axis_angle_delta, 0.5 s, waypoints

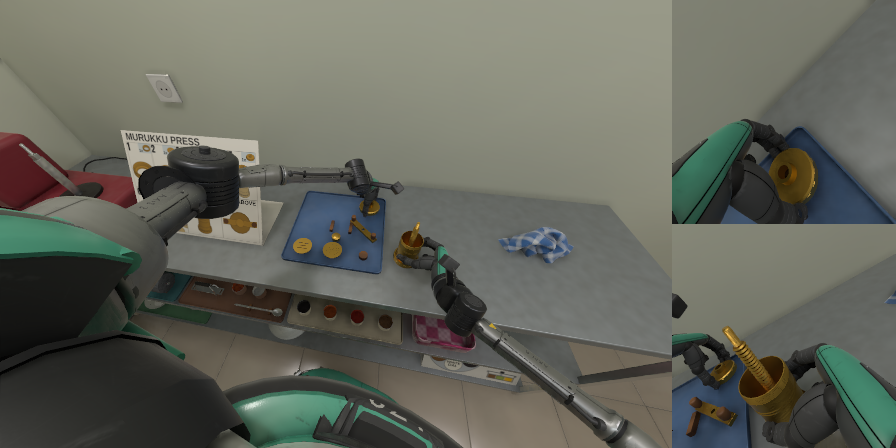R 495 -6 42, 36 79 -49, 91 -42 0, 50, tips 15 13 124, 24 76 125, 6 78 125, -10 43 56, -22 42 51. L 643 153 21, 0 0 -100, -100 -1 0, 63, tips 15 -7 125, 23 -85 126, 7 -84 126, -10 -40 66, -21 -39 60. Base. Head 23 46. Camera 102 32 559, 59 27 -76, 39 -92 -3

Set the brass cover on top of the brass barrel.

right position: 0.0 0.0 0.0; rotation: -0.88 -0.47 -0.04 0.4; gripper: 3.5; thumb: 0.3 3.7 -0.9; index: -0.1 -2.0 -0.4; middle: 0.0 -1.9 -0.6; ring: 0.1 -0.1 0.0; little: 0.1 -0.1 0.1
left position: 0.0 0.0 0.7; gripper: 4.7; thumb: 0.1 -1.5 -0.1; index: 0.0 0.6 0.0; middle: 0.0 0.7 -0.2; ring: 0.0 0.0 -0.4; little: 0.1 -0.1 -0.4
base: 0.0 0.0 0.0
head: -0.3 -0.1
